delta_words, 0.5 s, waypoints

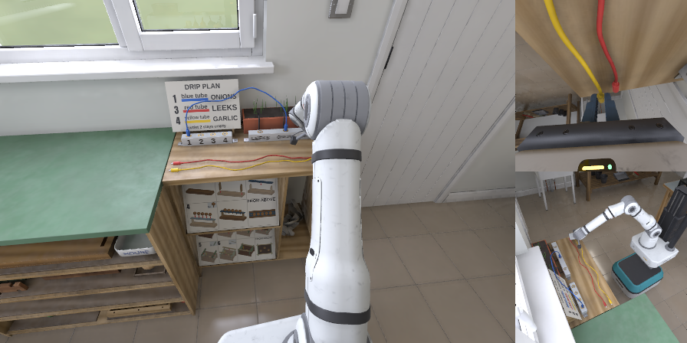R 291 531 705, 65 76 6, -3 -6 100, 12. Camera 566, 0 66 75, 100 0 0

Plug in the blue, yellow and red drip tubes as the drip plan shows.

R left 19 up 48 away 40 tipaway 18 cw 21 tipleft 23 close 12
